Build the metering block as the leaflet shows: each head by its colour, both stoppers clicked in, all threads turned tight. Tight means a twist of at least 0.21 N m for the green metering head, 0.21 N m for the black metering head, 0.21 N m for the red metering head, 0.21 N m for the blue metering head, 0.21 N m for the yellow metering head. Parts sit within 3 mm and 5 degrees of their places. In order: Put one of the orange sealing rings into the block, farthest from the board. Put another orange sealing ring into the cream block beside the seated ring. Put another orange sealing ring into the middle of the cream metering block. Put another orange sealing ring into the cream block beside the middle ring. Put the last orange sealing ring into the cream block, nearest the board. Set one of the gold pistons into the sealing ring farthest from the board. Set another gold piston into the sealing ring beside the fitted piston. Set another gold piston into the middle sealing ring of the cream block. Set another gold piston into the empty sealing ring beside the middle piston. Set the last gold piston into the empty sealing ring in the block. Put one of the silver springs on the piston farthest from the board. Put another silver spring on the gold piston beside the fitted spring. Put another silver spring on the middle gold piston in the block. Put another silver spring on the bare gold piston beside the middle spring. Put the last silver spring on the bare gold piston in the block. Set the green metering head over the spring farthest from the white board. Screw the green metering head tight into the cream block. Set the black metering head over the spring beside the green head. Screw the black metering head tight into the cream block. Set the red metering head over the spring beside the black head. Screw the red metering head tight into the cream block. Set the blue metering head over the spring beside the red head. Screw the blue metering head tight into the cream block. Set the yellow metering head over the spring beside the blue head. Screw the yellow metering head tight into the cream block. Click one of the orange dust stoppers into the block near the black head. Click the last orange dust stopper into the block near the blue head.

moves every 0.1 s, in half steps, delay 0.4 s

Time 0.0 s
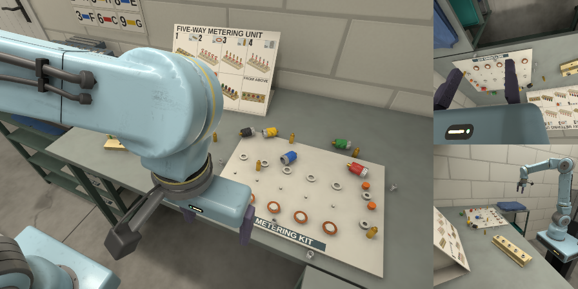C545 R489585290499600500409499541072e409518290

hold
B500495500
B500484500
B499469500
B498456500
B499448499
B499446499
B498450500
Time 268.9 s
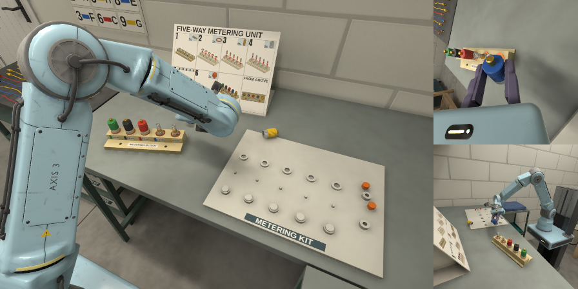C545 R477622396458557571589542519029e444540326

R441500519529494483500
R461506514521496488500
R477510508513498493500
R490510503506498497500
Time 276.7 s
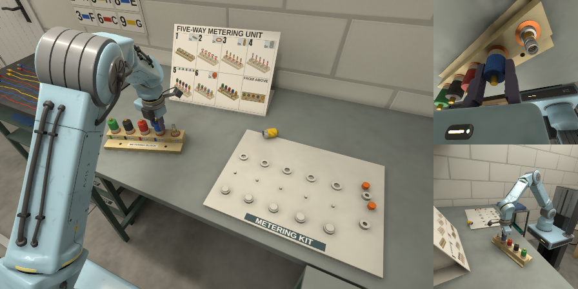C545 R446637400500600500581500442028e449544330

R486502503502610502500
R487500507502612502500
R489500509502610502500
R491500513502610502500
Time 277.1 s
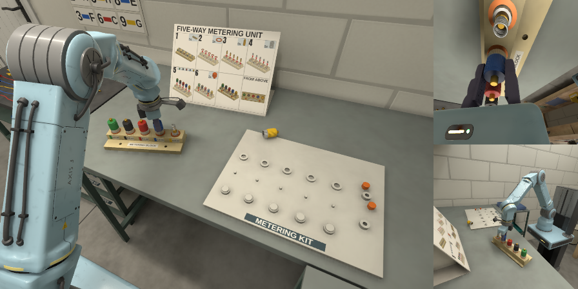C545 R444637399500600499517499401028e441542330

R493500515502612502500
R495500516502612502500e457512514
R499500516502612500500
R501500516500610500500
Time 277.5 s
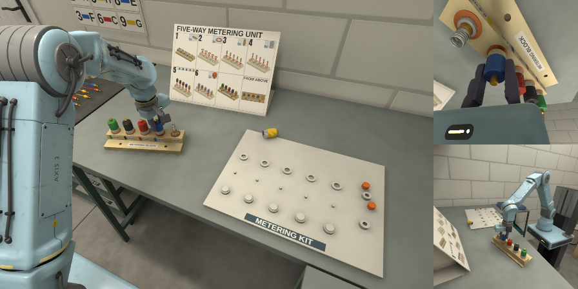C545 R441637400500600499438500422028e432541331

R505500516502612502500
R507500513502612502500
R511500513500612502500
R513500509500610502500
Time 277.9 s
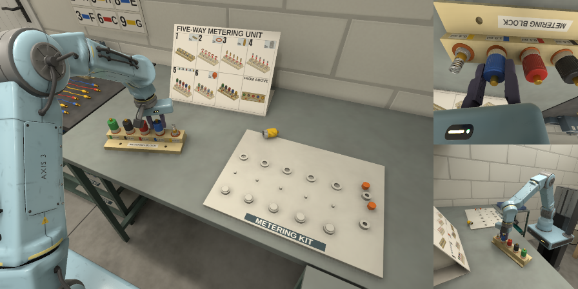C545 R440637403500600500400500495028e423544334

R515500507502610502500e465520515
R514500505502610502500
R516500501500610500500
R516500497500612500500
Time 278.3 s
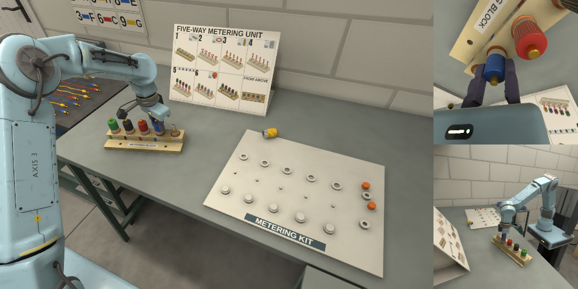C545 R441637405500600499431501572028e416548337

R514500495502612500500
R511500491502612502500
R511502489502612502500
R507502487500610500500e457532512
